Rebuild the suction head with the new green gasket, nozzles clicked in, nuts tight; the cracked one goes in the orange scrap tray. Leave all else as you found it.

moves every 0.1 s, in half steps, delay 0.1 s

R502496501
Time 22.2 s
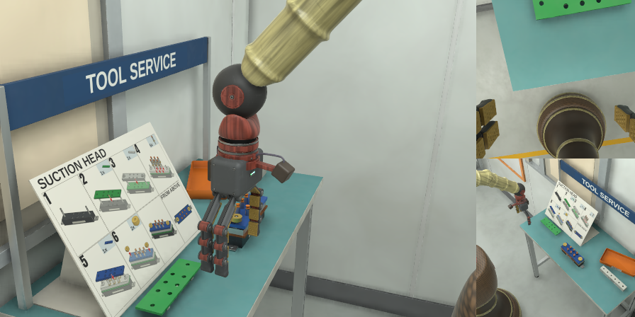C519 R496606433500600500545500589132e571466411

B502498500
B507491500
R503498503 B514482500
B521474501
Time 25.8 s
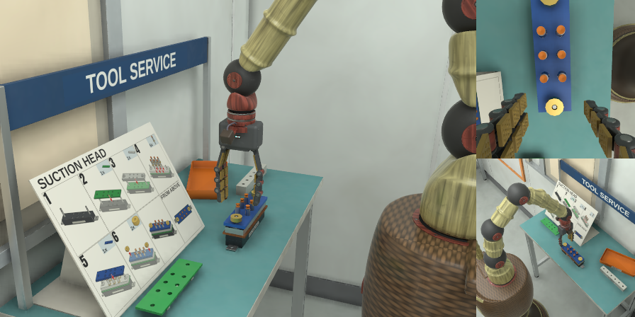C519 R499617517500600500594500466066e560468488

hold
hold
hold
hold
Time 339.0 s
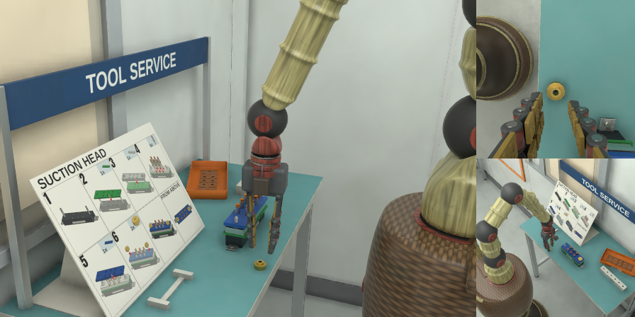C519 R511633492500600501403500524035e560472478

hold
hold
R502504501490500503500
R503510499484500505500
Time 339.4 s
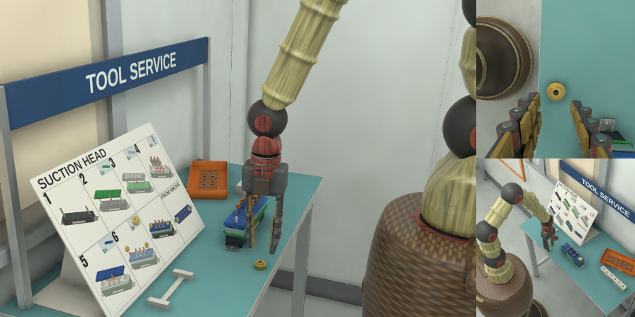C519 R511633492500600500403500524038e560472478

R502514501480502504500
R502512501482502504500
R502506501488500504500
R503500499
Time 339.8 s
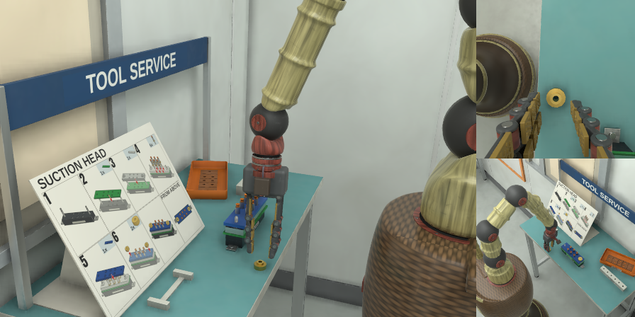C519 R511636492497599487403501525037e558474483

hold
hold
hold
R503502503
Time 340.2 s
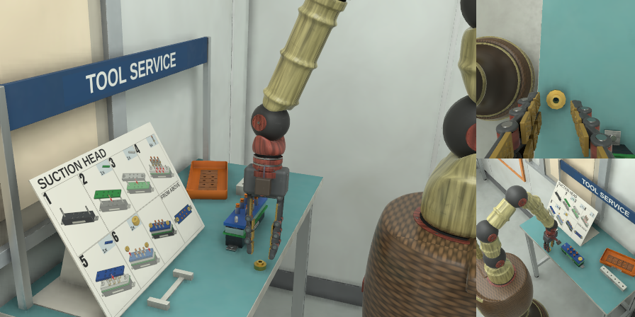C519 R511636491497599486403500524037e559475484

R504506501
R502510501
R503508499
R503508499
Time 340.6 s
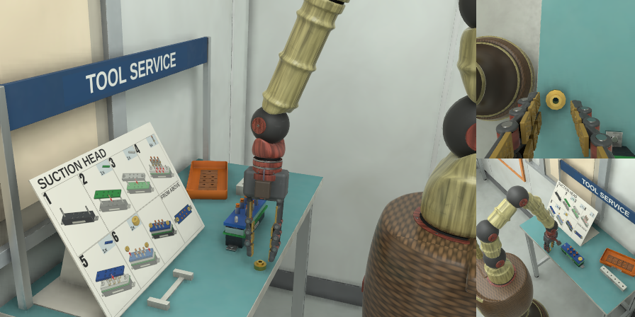C519 R511638492497599486403500524037e558476484

R502508501
R502508501
R501508503
R502508501
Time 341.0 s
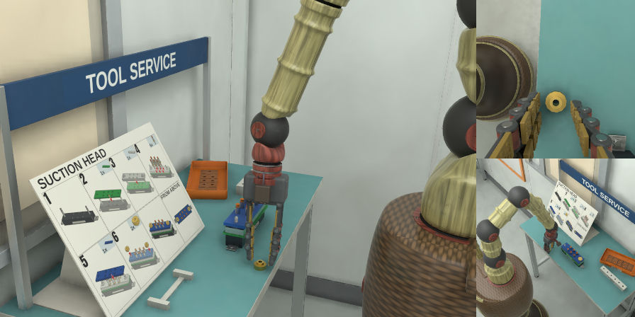C519 R511640491497599486403500524037e556477485

R504508501
R504508501
R504508501
hold
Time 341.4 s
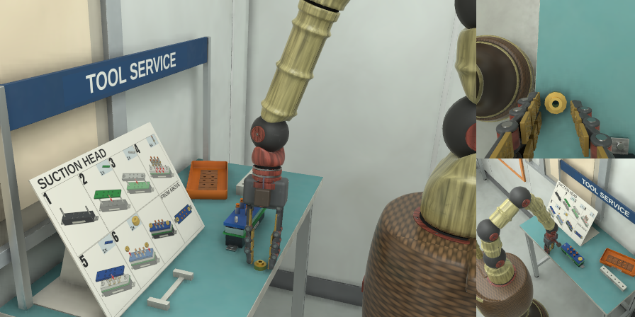C519 R511643492497599486403500524037e555479485

R502498501
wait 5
R502498501500500500483
hold
hold
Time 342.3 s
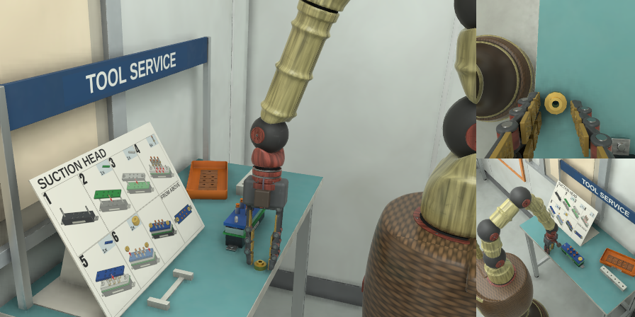C519 R511643492497599486403500524037e554479485

R503496499499500502500
hold
hold
hold
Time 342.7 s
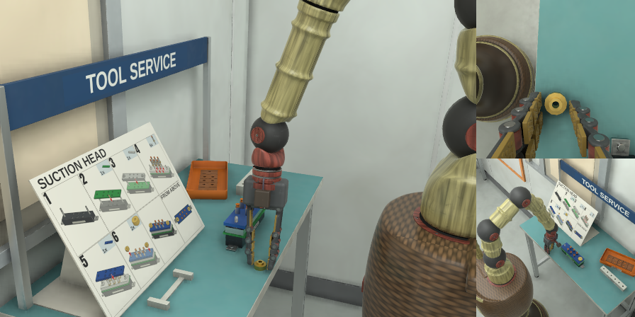C519 R511643491497599486403500524031e555479485

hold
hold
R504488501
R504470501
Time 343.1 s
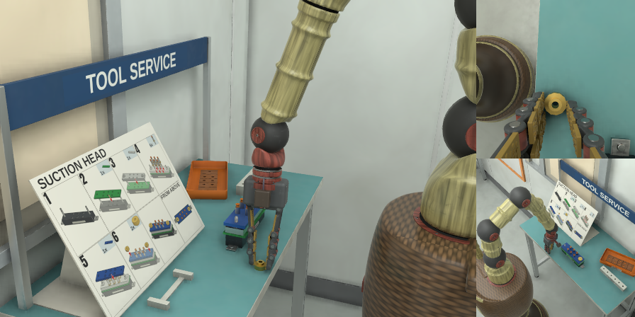C519 R511643491497599486403500524026e555479485

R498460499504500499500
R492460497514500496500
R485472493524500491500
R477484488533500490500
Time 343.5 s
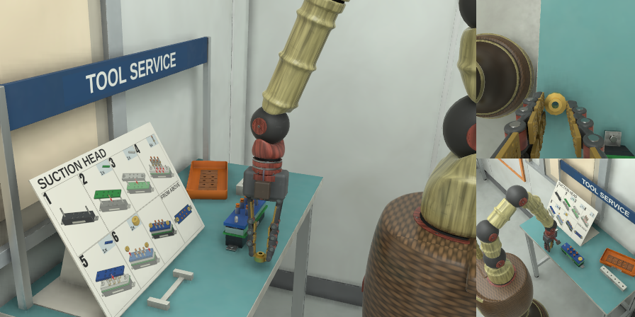C519 R511636491497599490403500525026e558474482

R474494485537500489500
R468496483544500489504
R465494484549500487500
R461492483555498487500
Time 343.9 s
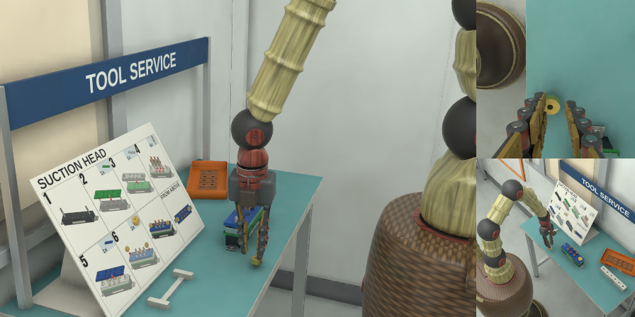C519 R505635488505599516403501525021e552475471

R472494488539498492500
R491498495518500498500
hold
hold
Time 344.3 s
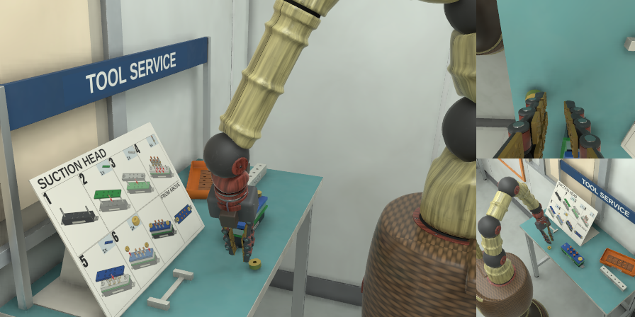C519 R499634485511590541403501524021e545481461

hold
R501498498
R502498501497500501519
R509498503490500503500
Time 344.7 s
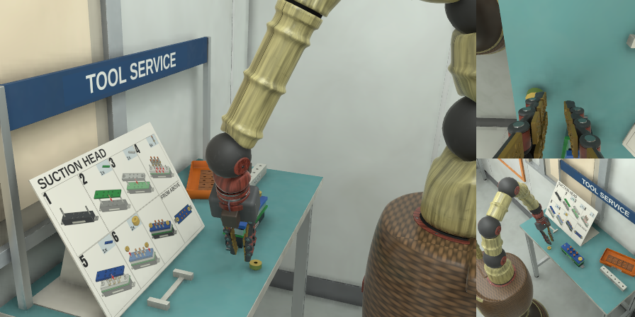C519 R499634485511591541403500525021e546481460

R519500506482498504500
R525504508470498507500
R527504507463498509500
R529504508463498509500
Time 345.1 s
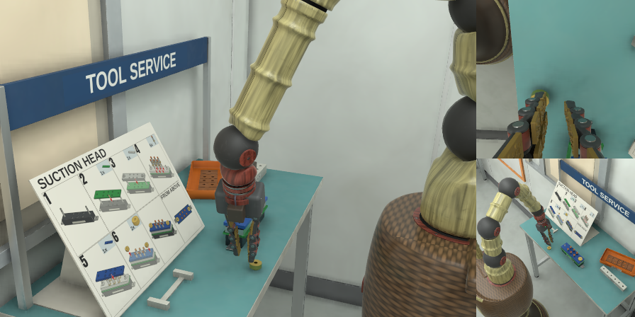C519 R502635486508595530403500524024e549478465

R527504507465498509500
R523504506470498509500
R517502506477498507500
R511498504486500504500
